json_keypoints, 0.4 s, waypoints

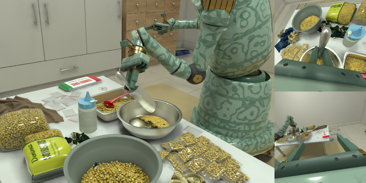R 470 -428 242, 59 80 -7, 81 -59 2, 110. L 504 417 189, 10 70 -70, 72 -54 -44, 17. Camera 393 1298 559, 9 -91 -40, -99 -11 3
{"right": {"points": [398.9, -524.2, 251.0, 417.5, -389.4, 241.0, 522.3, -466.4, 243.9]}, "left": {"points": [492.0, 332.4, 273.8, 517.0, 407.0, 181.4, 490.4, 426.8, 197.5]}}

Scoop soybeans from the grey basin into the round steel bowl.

{"right": {"points": [398.3, -524.1, 250.8, 417.0, -389.3, 240.8, 521.7, -466.2, 243.8]}, "left": {"points": [466.7, 285.8, 247.1, 497.1, 385.5, 186.8, 481.3, 393.7, 195.7]}}
